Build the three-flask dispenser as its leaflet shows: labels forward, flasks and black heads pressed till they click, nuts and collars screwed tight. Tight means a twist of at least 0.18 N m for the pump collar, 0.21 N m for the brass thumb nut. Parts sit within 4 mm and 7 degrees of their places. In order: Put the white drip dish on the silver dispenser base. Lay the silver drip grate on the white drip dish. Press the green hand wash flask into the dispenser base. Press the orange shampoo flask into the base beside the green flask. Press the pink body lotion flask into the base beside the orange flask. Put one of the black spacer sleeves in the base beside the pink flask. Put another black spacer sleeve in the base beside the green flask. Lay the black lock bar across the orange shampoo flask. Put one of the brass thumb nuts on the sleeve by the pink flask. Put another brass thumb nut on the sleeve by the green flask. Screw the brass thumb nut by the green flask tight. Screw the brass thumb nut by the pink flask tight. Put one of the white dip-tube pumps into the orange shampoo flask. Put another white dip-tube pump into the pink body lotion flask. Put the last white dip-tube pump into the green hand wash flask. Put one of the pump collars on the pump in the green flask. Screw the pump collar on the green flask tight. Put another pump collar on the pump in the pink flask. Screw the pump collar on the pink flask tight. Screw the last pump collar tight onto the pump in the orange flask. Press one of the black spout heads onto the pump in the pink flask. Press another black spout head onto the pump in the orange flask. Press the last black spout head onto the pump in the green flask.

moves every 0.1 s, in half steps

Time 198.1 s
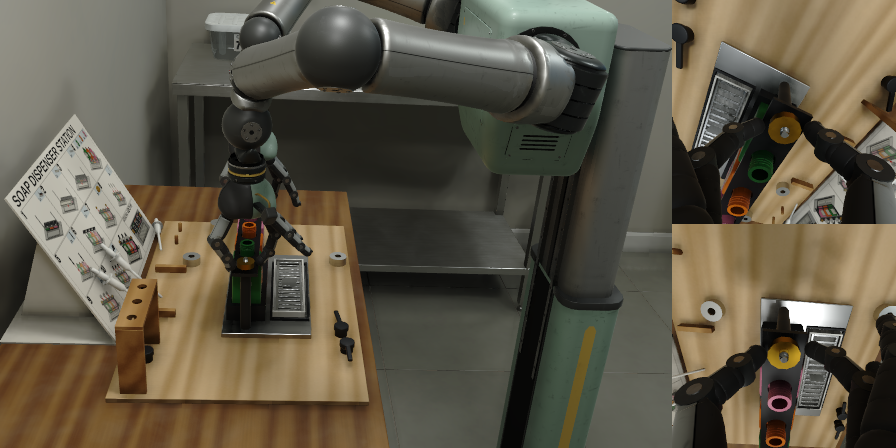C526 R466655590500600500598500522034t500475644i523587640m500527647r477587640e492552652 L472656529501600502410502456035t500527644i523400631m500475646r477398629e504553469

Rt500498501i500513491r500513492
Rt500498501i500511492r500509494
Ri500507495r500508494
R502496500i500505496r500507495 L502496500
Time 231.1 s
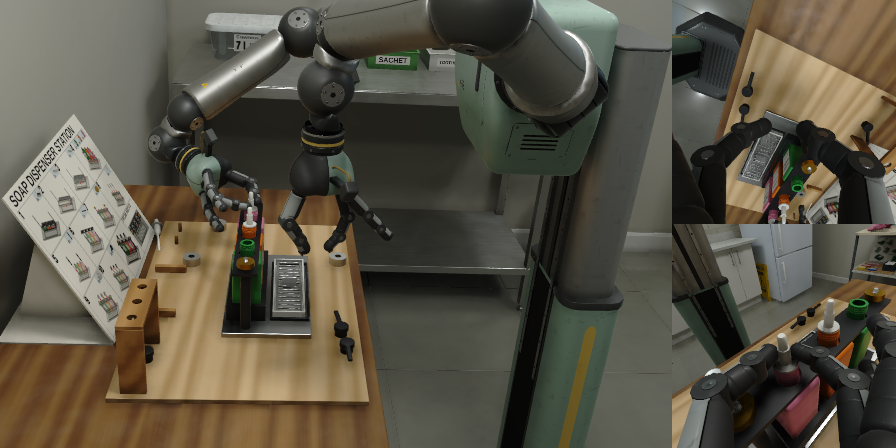C526 R466651577577524441438504421009t500486645i523578645m500513646r477579645e488583635 L500631499501600501408501462022t500520645i523398629m500481647r477397629e538533441

Rt500497500m500503500
Rt500496500m500504500
Ri500506497r500506497
Ri500515492r500514492
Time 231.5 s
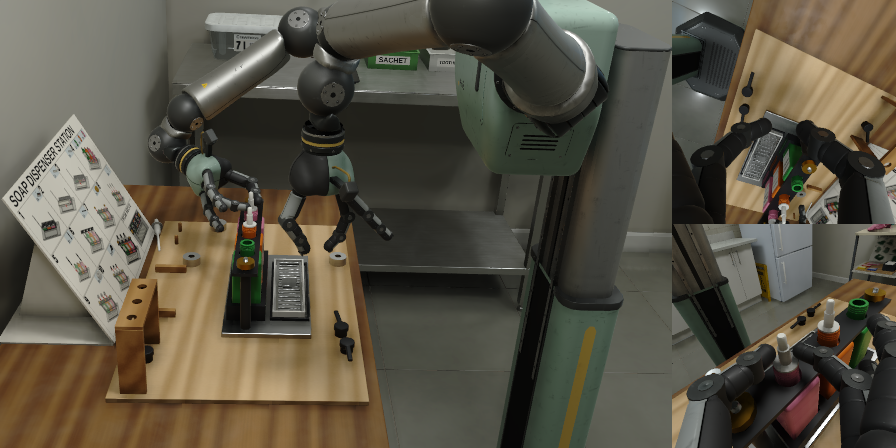C526 R466651577577524441438504421016t500483645i523579644m500516646r477580645e488583635 L501631499501600501408501462022t500520645i523398629m500481647r477397629e538533441

R502496502i500517490r500517489
R502488502t500499500i500515490m500501500r500515489
R504476503i500510492r500511492
R506456503i500507494r500507495
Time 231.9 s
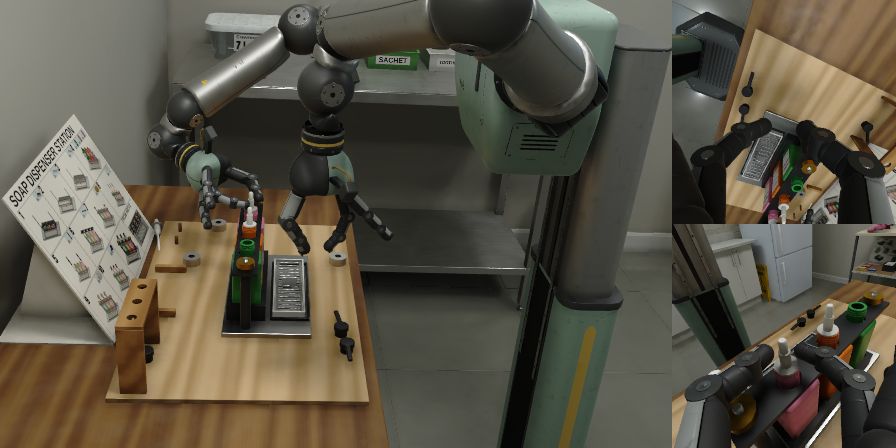C526 R466648577577524441438504421018t500482645i523598633m500517646r477598632e487581636 L500631499501600501408501462022t500520645i523398629m500481647r477397629e538533441

R505444505497500504500r500504497
R504450515492496515500i500503498
R501464524486492528500
R490478539479484546500
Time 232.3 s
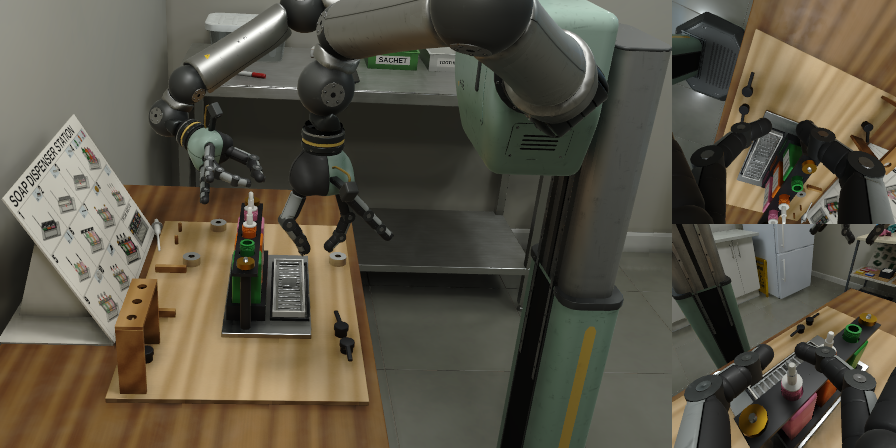C526 R466639579576529442441493420018t500481645i523603629m500517646r477602630e488570643 L501631499501600501408501462022t500520645i523398629m500481647r477397629e538533441

R482488552473476561500
R477494559469468572500
R475494561469464574500
R477494551475464561500
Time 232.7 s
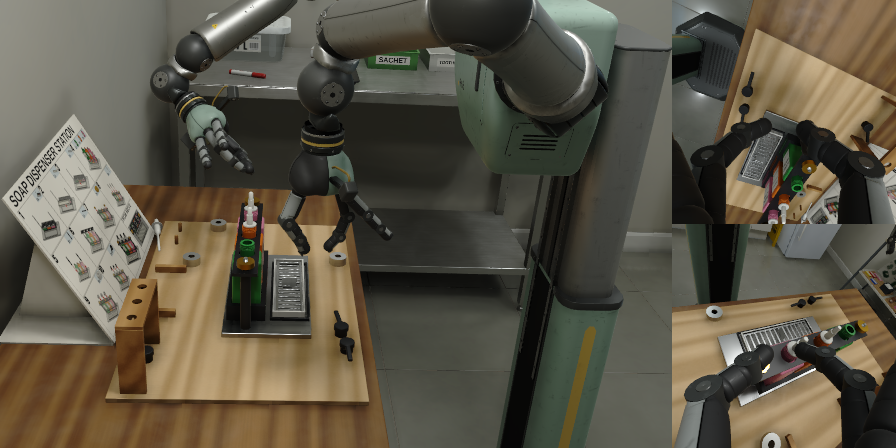C526 R461638591566554448474452416018t500481645i523603629m500517646r477602629e491554649 L500631500501600501408501462022t500520645i523398629m500481647r477397629e538533441

R480496540483468546500
R481498534488470541500
R479496533488468543500
R474496539487460549500
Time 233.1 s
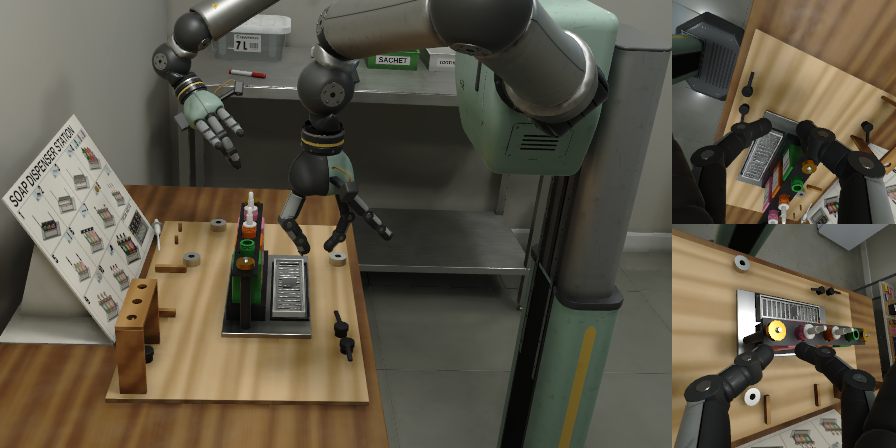C526 R455638600557569456511440421018t500481645i523603629m500517646r477602629e492547646 L500631499501600501408501462022t500520645i523398629m500481647r477397629e538533441

R469496546486450553500
R460496551488442557500
R452496552490434559500
R444498555494426558500
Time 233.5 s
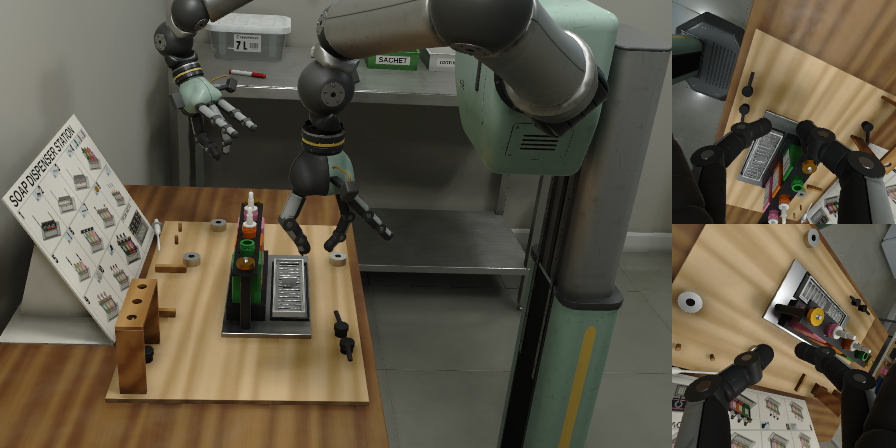C526 R446637611539587469565450443018t500481645i523603629m500517646r477602629e493542646 L501631500501600501408501462022t500520645i523398629m500481647r477397629e538533441

R442504554498424554500
R438520554503420551500
R440540554507420548500e492524501
R445558549512424542500e489540507
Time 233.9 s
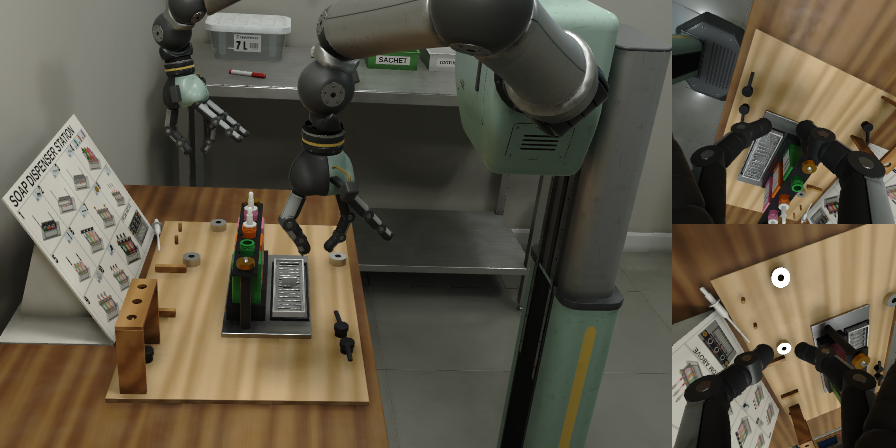C526 R432642623517598487598482493018t500481645i523603629m500517646r477602629e493542646 L501631499501600501408501462022t500520645i523398629m500481647r477397629e538533441

R452566542513434534500e487548506
R465556529511452524500e487548504
R481536520508470513500e492536503 L502498500
R493516509505486507500
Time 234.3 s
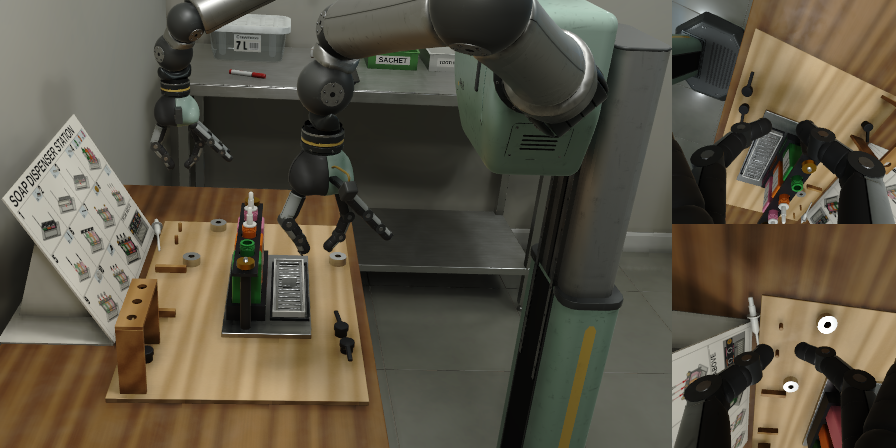C526 R423654630501600499596499529018t500481645i523603629m500517646r477602629e491551648 L500631500501600501408501462022t500520645i523398629m500481647r477397629e538533441

R500504502
hold
hold
hold
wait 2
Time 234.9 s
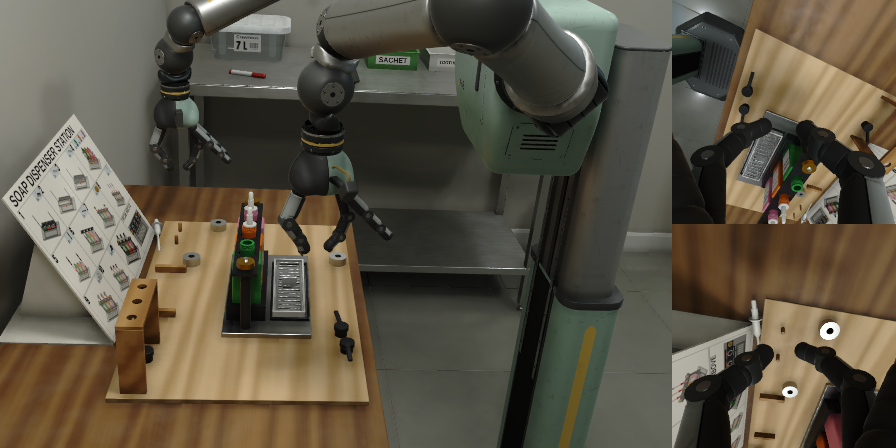C526 R422654630500600500595500531018t500481645i523603629m500517646r477602629e491551648 L500631499501600501408501462022t500520645i523398629m500481647r477397629e538533441

R502500498
hold
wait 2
R504498503
R505498505 B500500502
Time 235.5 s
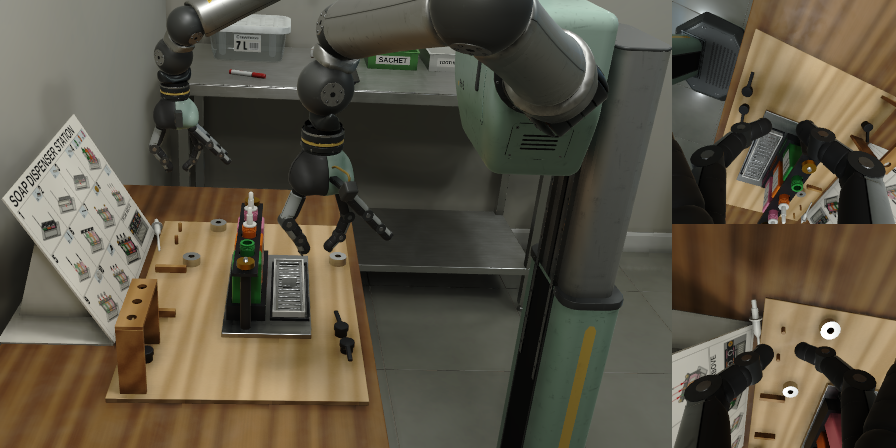C526 R422655630500600500595500531018t500481645i523603629m500517646r477602629e491551647 L500631499501600501408501462022t500520645i523398629m500481647r477397629e538533441

R505498507 B500499504
R507498511500502500500 B499498505
R508498515500504500500 B499497507
R512498518500504502500 B499497509
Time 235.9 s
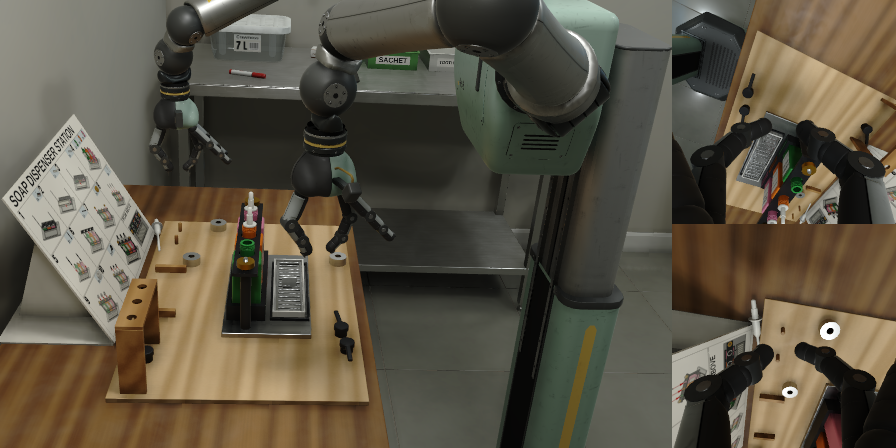C526 R422655630500600500595500531018t500481645i523603629m500517646r477602629e491551648 L502631499501600501408501460022t500520645i523398629m500481647r477397629e540533440

R511498520500504502500 B499496511
R513498524500506500500 B499496513
R514498526500506500500 B499495515
R514500526500506500500 B499495516
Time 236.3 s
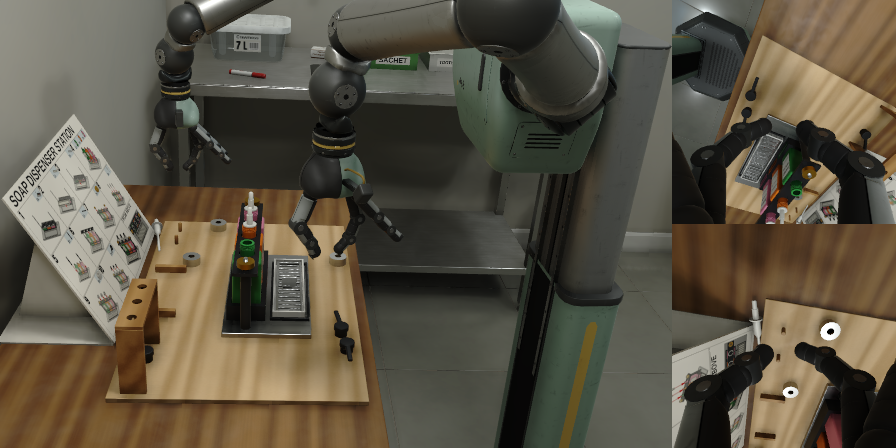C526 R422655630499600500595501531018t500481645i523603629m500517646r477602629e490550651 L505631497500600501410501457022t500520645i523398629m500481647r477397629e545533440

R516500531500508500500 B498494517
R517498535500508500500 B498494518
R519496535500508500500 B498493520
R519496537500508500500 B498493521
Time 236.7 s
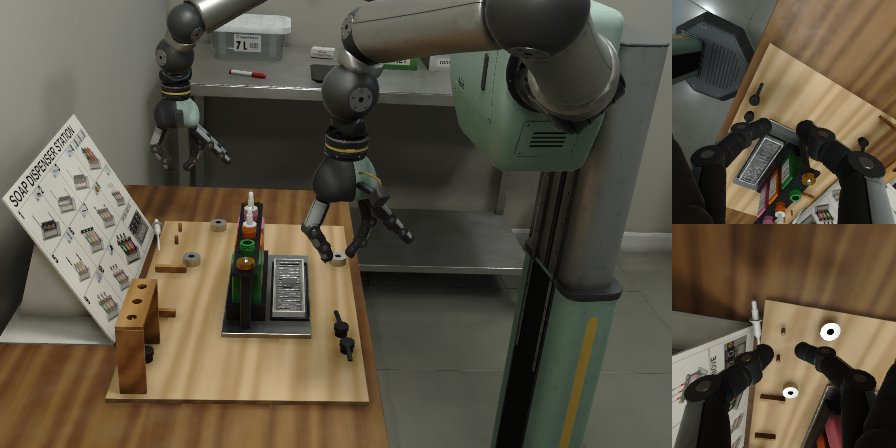C526 R422655630499600500595501530018t500481645i523603629m500517646r477602629e488549655 L509631495500600501412501452022t500520645i523398629m500481647r477397629e553533440

R519500537500508500500 B498493522
R520500541500510500500 B498493523
R520498541500510500500 B498492524
R522498542500510500500 B498492524
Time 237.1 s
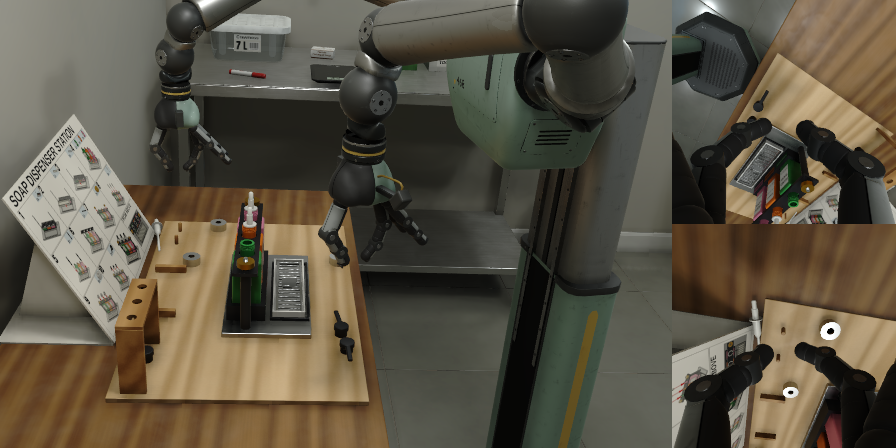C526 R422655630499600499595501530018t500481645i523603629m500517646r477602629e485549659 L515631492500600501416501446022t500520645i523398629m500481647r477397629e563533441

R522498542500510500500 B498492524
R522498542500510500500 B498492524
R520498541500508500500 B498492524
R520498543500508498500 B498492524
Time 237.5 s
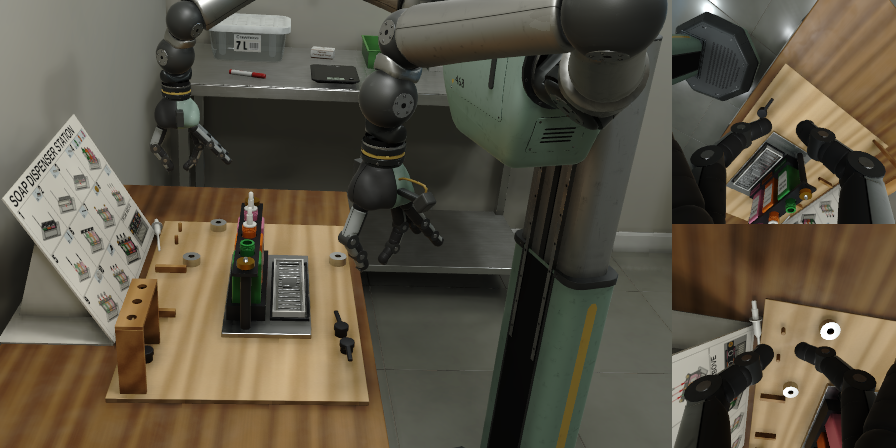C526 R422655630499600499595501531018t500481645i523603629m500517646r477602629e483548663 L521631491500600501420501440022t500520645i523398629m500481647r477397629e572533443

R520498541500510498500 B498492523
R519498539500510500500 B498492523
R519498537500508500500 B498493522
R521498537500508500500 B498493522
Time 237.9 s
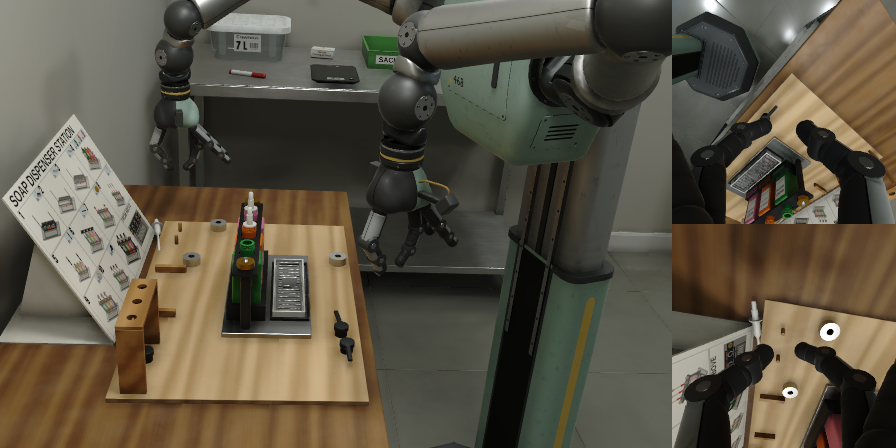C526 R422655630500600499595500531018t500481645i523603629m500517646r477602629e480548666 L527631489500600501425501434022t500520645i523398629m500481647r477397629e582533445

R519498535500508500500 B498493521
R518498533502508500500 B498493520
R518498533502508500500e511496520 B498494518
R516498531500508500500 B498494517
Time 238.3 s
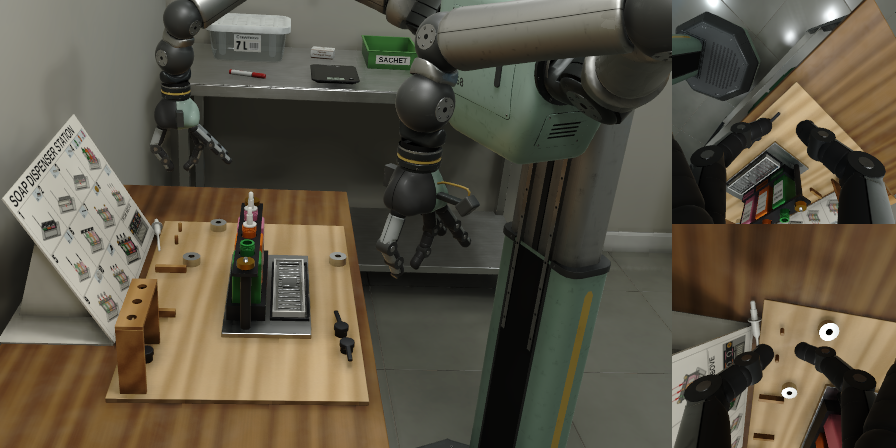C526 R422655631500600500595500531018t500481645i523603629m500517646r477602629e478548668 L533631488500600501429501430022t500520645i523398629m500481647r477397629e590533447

R513498524500506500500 B499495516
R513498524500506500500 B499495514
R511498520500504500500 B499496512
R510498518500504500500 B499497510
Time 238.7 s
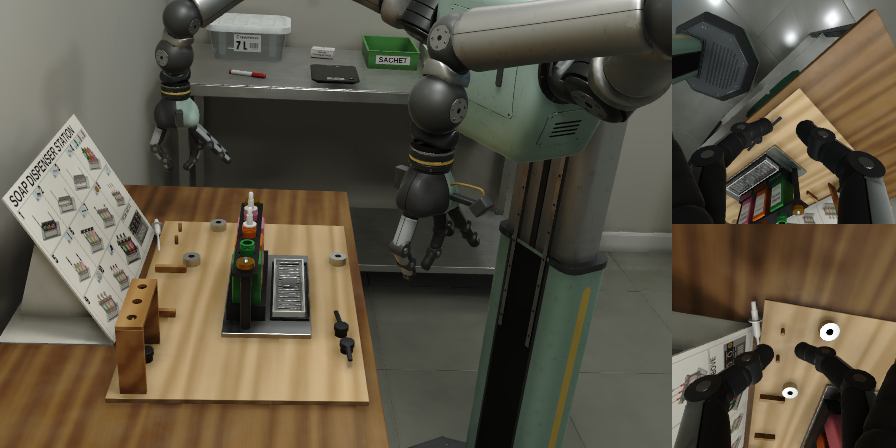C526 R422655630500600500595500531018t500481645i523603629m500517646r477602629e476549671 L537631488500600501432501427022t500520645i523398629m500481647r477397629e595533450

R508498513 B499497508
R508496511500502500500 B499498507
R507496509500502500500 B500498505
B500499503
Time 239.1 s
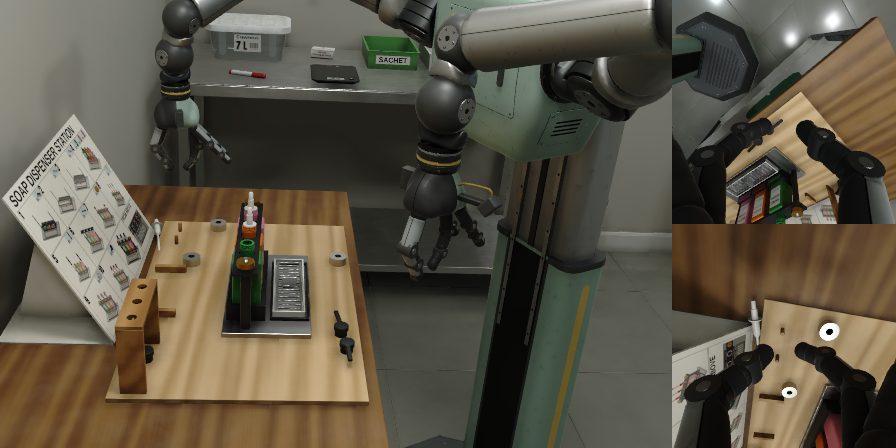C526 R422655630500600500595500531018t500481645i523603629m500517646r477602629e476549671 L539631488500600501433501426022t500520645i523398629m500481647r477397629e598533451

hold
hold
R504498501
hold
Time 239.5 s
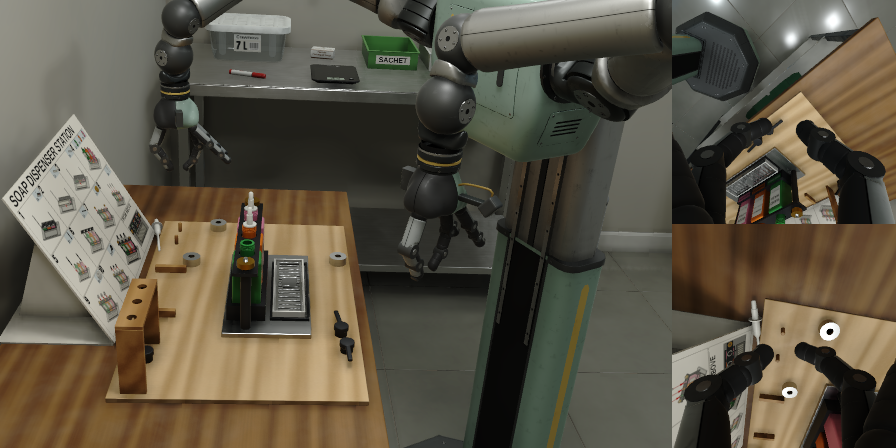C526 R422655630500600500595500531018t500481645i523603629m500517646r477602629e475549671 L539631488500600501433501425022t500520645i523398629m500481647r477397629e598533451

hold
R496510499496500497500e491514491
R486524500493502493500m500499500e486532488
R472548500490504488500t500503499i500499501m500494498e475556474
